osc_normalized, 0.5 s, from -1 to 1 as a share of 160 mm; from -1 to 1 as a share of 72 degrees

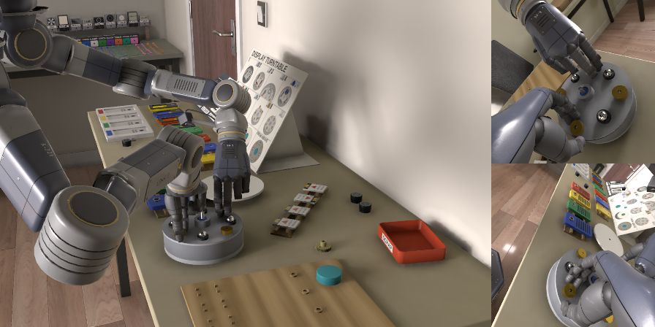R 375 -39 65, 0 -1 -100, 10 100 -1, 27, tips 15 26 124, 24 68 126, 6 68 125, -10 41 61, -22 39 56. L 476 50 64, 0 1 -100, 20 98 1, 26, tips 15 -27 124, 24 -68 126, 6 -67 125, -10 -42 58, -22 -41 52. Base. Camera 345 -1062 596, 15 92 -36, 99 -17 -2

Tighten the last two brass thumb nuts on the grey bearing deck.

[0.001, 0.009, 0.002, 0.005, 0.001, 0.644, 0.44, 0.000, 0.000, 0.000, 0.000, 0.000, 0.000, 0.000, 0.000, 0.000, 0.000, 0.000, 0.016, -0.003, 0.001, 0.006, -0.007, 0.006, -0.002, -0.001, -0.003, 0.647, 0.44, 0.002, 0.007, 0.000, 0.000, 0.000, 0.000, 0.000, -0.006, 0.000, 0.001, 0.005, 0.026, -0.001, 0.010, 0.030, 0.000, 0.000, 0.000]
